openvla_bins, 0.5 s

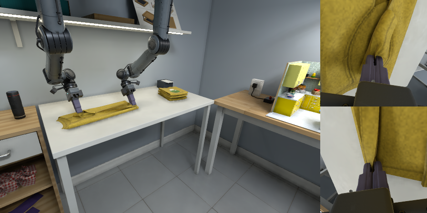R -180 -18 1043, 35 94 -4, -62 26 74, 5. L -451 25 867, 34 94 -3, 61 -25 -75, 3. Base. Camera 417, 5 -93 -38

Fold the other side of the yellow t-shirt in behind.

137 121 116 153 120 151 18 152 99 92 151 120 151 0 128 128 128
